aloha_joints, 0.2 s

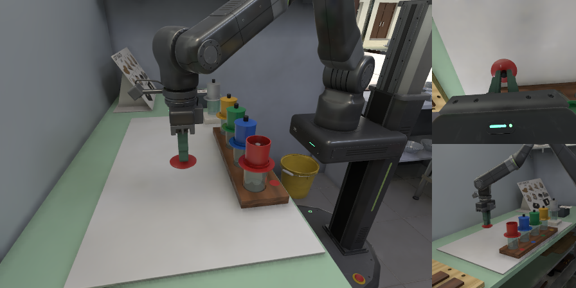R joints -30 50 67 0 62 30, 614 239 139, 1 0 -100, 0 -100 0, 12. Torso joints 481. Base. Camera 620 716 409, -15 -87 -46, -99 16 1
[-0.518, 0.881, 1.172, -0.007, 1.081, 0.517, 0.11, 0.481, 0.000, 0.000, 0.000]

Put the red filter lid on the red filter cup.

[-0.560, 0.773, 1.298, -0.006, 1.069, 0.558, 0.02, 0.481, 0.000, 0.000, 0.000]
